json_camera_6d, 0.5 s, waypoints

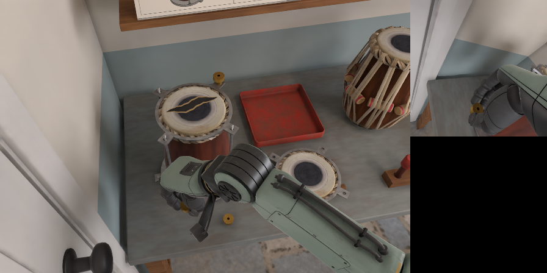R -42 150 706, 4 61 79, -78 -47 41, 17, tips 19 37 149, 31 73 150, 7 74 150, -13 51 68. Base. Camera 795, -3 -61 -79
{"arm": {"position": [-0.042, 0.150, 0.706], "rotation": [-0.624, 0.632, -0.461, -0.781, -0.473, 0.408], "gripper": 0.017, "thumb": [0.019, 0.037, 0.149], "index": [0.031, 0.073, 0.150], "middle": [0.007, 0.074, 0.150], "ring": [-0.013, 0.051, 0.068]}, "base": [0.000, 0.000, 0.000]}

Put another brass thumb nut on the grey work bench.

{"arm": {"position": [-0.036, 0.217, 0.782], "rotation": [-0.664, 0.603, -0.442, -0.747, -0.511, 0.426], "gripper": 0.002, "thumb": [0.022, 0.055, 0.144], "index": [0.029, 0.063, 0.147], "middle": [0.008, 0.067, 0.147], "ring": [-0.013, 0.052, 0.068]}, "base": [0.000, 0.000, 0.000]}
